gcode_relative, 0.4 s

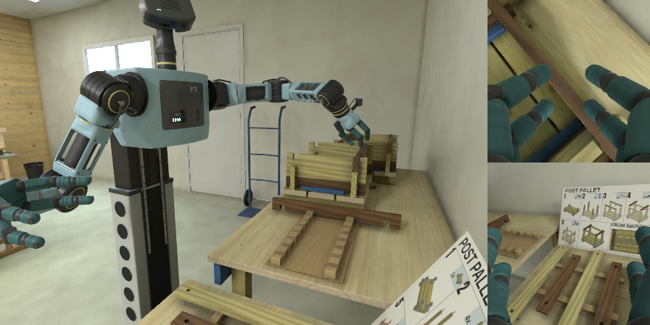R 293 -490 242, 87 49 -7, 48 -87 -12, 112, tips 19 -66 131, 19 66 131, -19 66 131, -19 -66 131. L 575 419 255, 37 54 -76, 81 -58 -3, 28, tips 19 22 131, 19 -22 131, -19 -22 131, -19 22 131. Base. Camera 758 -715 399, -50 84 -20, 86 51 -1

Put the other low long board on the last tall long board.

T2 G91 G1 X-4.3 Y-55.6 Z-0.1 A-0.7 B-0.1 C-16.4 S27.4
